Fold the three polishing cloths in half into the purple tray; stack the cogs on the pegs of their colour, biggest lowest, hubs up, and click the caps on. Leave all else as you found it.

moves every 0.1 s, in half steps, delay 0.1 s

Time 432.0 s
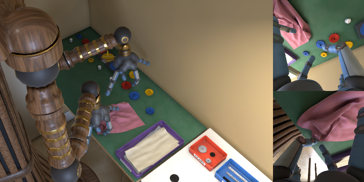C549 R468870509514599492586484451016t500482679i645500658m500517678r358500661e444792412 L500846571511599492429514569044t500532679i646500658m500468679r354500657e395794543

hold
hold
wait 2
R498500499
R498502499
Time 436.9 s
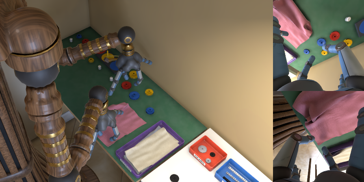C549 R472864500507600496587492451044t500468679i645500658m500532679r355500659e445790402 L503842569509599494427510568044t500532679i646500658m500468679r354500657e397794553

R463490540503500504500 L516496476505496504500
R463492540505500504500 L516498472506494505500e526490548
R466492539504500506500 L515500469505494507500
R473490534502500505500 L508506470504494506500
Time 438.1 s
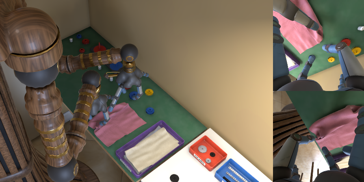C549 R460857516501600500587499451044t500468679i645500658m500532679r355500659e441793415 L501851553501600501421501561044t500532679i646500658m500468679r354500657e396794546

L493504497
hold
hold
R498500499
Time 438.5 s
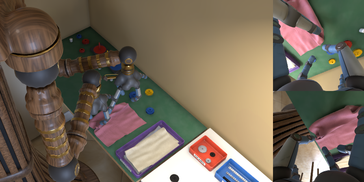C549 R461856517501600500587499451044t500468679i645500658m500532679r355500659e442793415 L499853552501600501421500561044t500532679i646500658m500468679r354500657e395794541

L498500499
hold
R498500499e501488503 Le499488497
Re501480503 Le498478495
Re500476500 Le499476497
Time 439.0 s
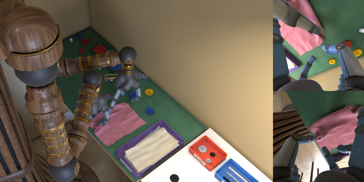C549 R461856517501600499587499451044t500468679i645500658m500532679r355500659e442792415 L499853552501600501421500561044t500532679i646500658m500468679r354500657e395793541

R498502499e500474500 Le499474497
Re500468500 L498500499e499468497
Re499466502 Le499464497
Re499464502 Le498464499
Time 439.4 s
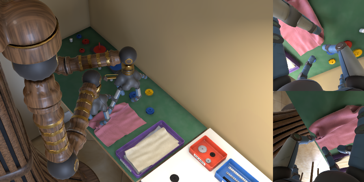C549 R461856517501600499587499451044t500468679i645500658m500532679r355500659e442786415 L499853552501600501421500561044t500532679i646500658m500468679r354500657e395787540

Re501462503 Le499462502
Re501460503 Le500460504
Re500460504 Le501460507
Re500460504 Le501460507
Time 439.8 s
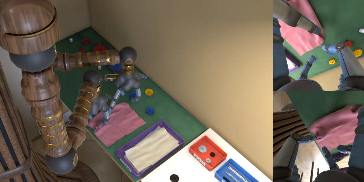C549 R461856517501600499587499451044t500468679i645500658m500532679r355500659e442777415 L499853552501600501421500561044t500532679i646500658m500468679r354500657e395779540

Re500460504 Le502460510
Re499460506 L497498501e502460514
Re498460508 Le503460517
Re498462508 Le505460518
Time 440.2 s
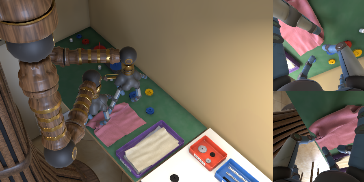C549 R461856517501600499587499451044t500468679i645500658m500532679r355500659e442768416 L499853552501600501421500561044t500532679i646500658m500468679r354500657e395770542

R498498499e499468506 Le505466518
Re499474506 L498496499e504472515
Re499478506 Le503478512
R498496499e500484504 Le503482512
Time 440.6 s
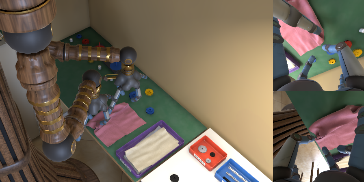C549 R461856517501600499587499451044t500468679i645500658m500532679r355500659e442761418 L499853552501600501421500561044t500532679i646500658m500468679r354500657e396762545

Re500488504
hold
hold
hold
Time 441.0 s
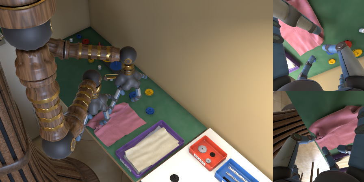C549 R461856517501600499587499451044t500468679i645500658m500532679r355500659e442758418 L499853552501600501421500561044t500532679i646500658m500468679r354500657e397759547

hold
R492502503501500503500 L496502500500496500500m500501500
R484504510502500505500 L493506501500494500500t500497499i499500501m500505498r502500502
R476506517504500506500 L488510501501492498500t500499500i500500499m500501500r500500501
R471508519504500506500 L488514503501490498500
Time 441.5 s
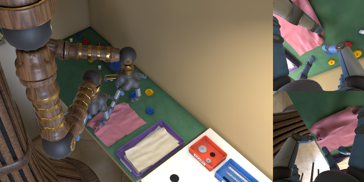C549 R460856517499600500587500451044t500468679i645500658m500532679r355500659e441759419 L499853552501600501420500559043t500532679i646500658m500469679r354500657e396759546

R468510520504500506500 L488514503502490501500i501500499m500498501
R469510523505500507500 L488514503502490501500
R469508523505500507500 L488514503501490498500r499500499
R471510519505500507500 L488516503501490498500
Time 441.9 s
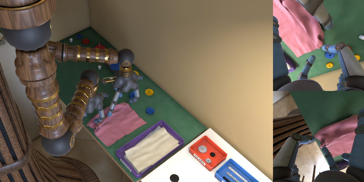C549 R453859523494600503587507451044t500468679i645500658m500532679r355500659e440759422 L496857553501600502415500553041t500531679i646500657m500470679r355500659e395759543

R474514517505500509500 L488518501500490500500
R477516516503500508500 L490520502502490501500r498500498
R483522512503500504500 L492524503503492499500
R488526507 L493528501
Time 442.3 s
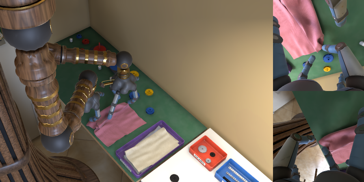C549 R447862527488599506586513451044t500468679i645500658m500532679r355500659e439759426 L494862553501600502411500546042t500531679i646500657m500470679r356500659e395759541

R492528503 L494528499
R496528500 L495528497
R498522499 L496522498
R498514499 L497514501
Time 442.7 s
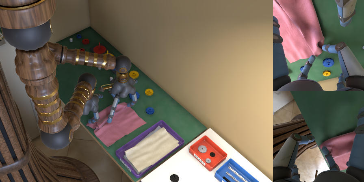C549 R445869528488599506586514451044t500468679i645500658m500532679r355500659e439759429 L493869554501600503410500544042t500531679i646500657m500470679r356500659e396759544

R499506497 L496506498
hold
hold
hold
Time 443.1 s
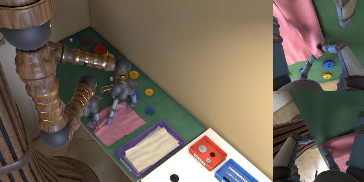C549 R445871528488599507586514451044t500468679i645500658m500532679r355500659e438759429 L493871554501600503410500544042t500531679i646500657m500470679r356500659e396759545

R498500499 L497500496498502499500t500498500m500503500r498500498
L495500496497502501500m500503499
L495500496t500495498i496500503m500509497r501500500
Lt500496500i499500500m500504500r497500498
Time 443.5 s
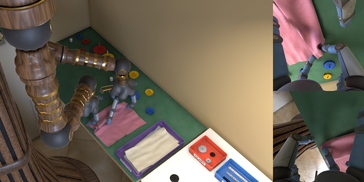C549 R445871528488599507586514451044t500468679i645500658m500532679r355500659e438760429 L493871553502600502411500545040t500530679i646500657m500471679r356500660e396759545

Lt500496501i501500499m500503501
Lm500502501
Lt500498500m500501500
Lt500495498i498500502m500508497r499500499
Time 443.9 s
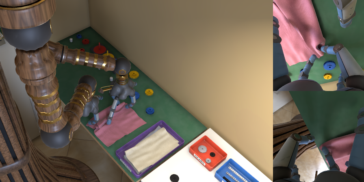C549 R445871528488599507586514451044t500468679i645500658m500532679r355500659e438760429 L492871553501600502411500545030t500525679i645500658m500476679r356500660e396759545

Lt500490495i493500506m500514493r504500503
Lt500489494i492500506m500517491r508500507
Lt500492496i492500506r509500507
Li492500506m500506497r507500505
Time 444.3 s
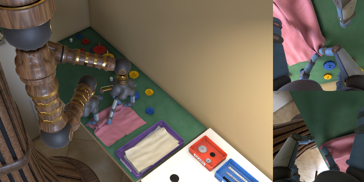C549 R445871528488599507586514451044t500468679i645500658m500532679r355500659e438760429 L492871553501600502411500545007t500515675i641500662m500489673r362500664e396759545

Li492500505m500502500r505500504
Li492500505r506500504
Lt500497499i492500505m500503499r506500504
Li492500505r504500502
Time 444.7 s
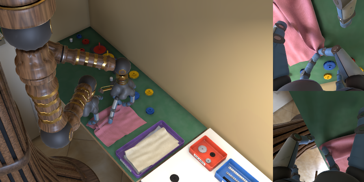C549 R445871528488599507586514451044t500468679i645500658m500532679r355500659e438760429 L492871553501600502411500545000t500513674i630500669m500493671r370500670e396759545

Li492500504m500503499r503500502
Lt500497499i492500504r503500501
Li493500504m500504498r504500502
Lt500496498r503500501
